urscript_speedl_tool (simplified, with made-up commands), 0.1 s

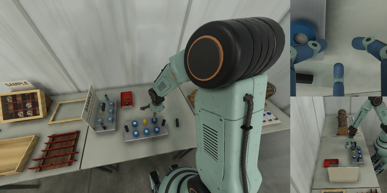R 73 620 393, 3 99 16, 22 -17 96, 45, tips 0 -28 146, 27 15 147, -27 16 146. Base. Camera 1519, 0 76 66, 100 0 0

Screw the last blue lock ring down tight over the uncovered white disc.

speedl(in_tool([-0.081, -0.075, -0.009, 0.00, 0.00, 0.00]), a=5)
rq_move(173)
set_thumb([0.000, -0.039, 0.014])
set_index([0.000, 0.000, 0.000])
set_middle([0.000, 0.000, 0.000])
set_base([0.000, 0.000, 0.00])
